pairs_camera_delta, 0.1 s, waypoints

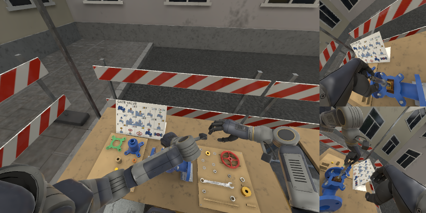R 271 142 591, -38 46 80, -75 -66 2, 40, tips 15 19 125, 21 74 126, 4 75 125, -12 75 122, -27 77 109. L 62 212 643, 0 71 71, 43 64 -64, 13, tips 15 -28 124, 15 -66 125, 7 -44 74, -10 -40 66, -22 -39 59. Base. Camera 1641, 0 -71 -70

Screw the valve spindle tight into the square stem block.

R: position x=+0 y=+0 z=+0 rotation rx=+0.0 ry=+0.0 rz=-0.1 grip=-1 thumb thumb_x=+0 thumb_y=+0 thumb_z=+0 index index_x=+0 index_y=+0 index_z=+0 middle middle_x=+0 middle_y=+0 middle_z=+0 ring ring_x=+0 ring_y=+0 ring_z=+0 little little_x=+0 little_y=+0 little_z=+0 | L: position x=+0 y=+0 z=+0 rotation rx=-0.2 ry=+0.2 rz=+0.5 grip=-5 thumb thumb_x=+0 thumb_y=-3 thumb_z=+0 index index_x=+0 index_y=+4 index_z=+0 middle middle_x=+0 middle_y=+0 middle_z=+0 ring ring_x=+0 ring_y=+0 ring_z=+0 little little_x=+0 little_y=+0 little_z=+0 | base forward=+0 left=+0 turn_left=+0.0
